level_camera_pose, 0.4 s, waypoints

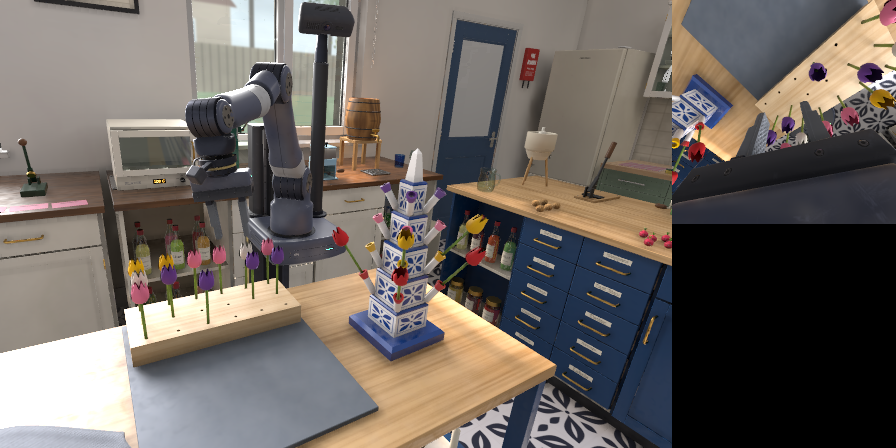R -194 295 753, 15 99 0, -98 15 -9, 45. Base. Camera 553, 2 34 94, 100 -5 0
R451574438515599500402515491045 B500500500

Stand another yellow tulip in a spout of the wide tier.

R413586447501600500400501510045
